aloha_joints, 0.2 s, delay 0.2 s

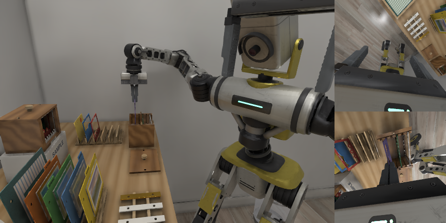R joints 63 124 -50 120 -68 98 -54, 202 -482 207, -1 0 -100, -84 55 1, 1. L joints 156 21 -125 78 -32 102 -136, 382 130 415, 0 0 -100, 0 -100 0, 110. Torso joints 338. Base. Camera 656 228 448, -64 -69 -33, -74 67 4
[2.728, 0.370, -2.179, 1.367, -0.561, 1.785, -2.376, 1.00, 1.106, 2.166, -0.869, 2.097, -1.190, 1.705, -0.942, 0.01, 0.338, 0.000, 0.000, 0.000]

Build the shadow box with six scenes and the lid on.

[2.728, 0.370, -2.179, 1.368, -0.561, 1.785, -2.376, 1.00, 1.103, 2.180, -1.084, 2.171, -1.299, 1.506, -0.942, 0.01, 0.338, 0.000, 0.000, 0.000]
